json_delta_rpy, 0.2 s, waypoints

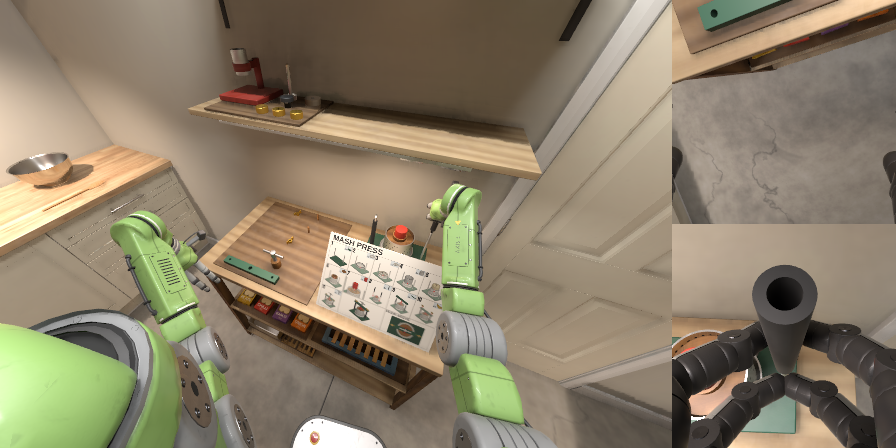R 771 -206 1148, 67 -9 -74, -12 -99 2, 11, tips 18 -13 146, 18 15 146, -18 5 145, -18 -5 145. L 421 540 1076, 27 6 -96, -49 -85 -19, 126, tips 18 74 147, 18 -74 147, -18 -74 147, -18 74 147. Base. Head 13 44. Camera 114 20 1679, 70 16 -70, 22 -97 0

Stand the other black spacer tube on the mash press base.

{"right": {"position": {"x": 0.5, "y": -0.1, "z": -4.8}, "rotation": {"roll": 0.4, "pitch": 0.2, "yaw": 0.0}, "grip": 0.00, "thumb": {"thumb_x": 0.1, "thumb_y": 13.1, "thumb_z": -5.7}, "index": {"index_x": 2.0, "index_y": -19.2, "index_z": -8.3}, "middle": {"middle_x": 0.0, "middle_y": -17.6, "middle_z": -8.7}, "ring": {"ring_x": 0.0, "ring_y": 17.5, "ring_z": -8.7}}, "left": {"position": {"x": -0.1, "y": 0.0, "z": 0.0}}, "base": {"forward": 0.0, "left": 0.2, "turn_left": 0.0}}
